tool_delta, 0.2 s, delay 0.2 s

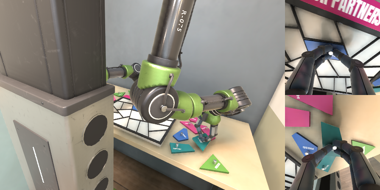R 315 412 521, 0 100 0, 58 0 -82, 0, tips 0 -8 145, 12 9 147, -12 10 147. L 40 424 792, 2 100 0, 96 -2 -27, 1, tips 0 9 145, 12 -9 146, -12 -9 146. Base. Camera 1267, 3 40 92, 100 -8 0

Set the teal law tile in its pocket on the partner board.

R499495488500500498499t500503499i500498499m500497499 L500500502500500500508t500507500i500494500m500494500 B500500500
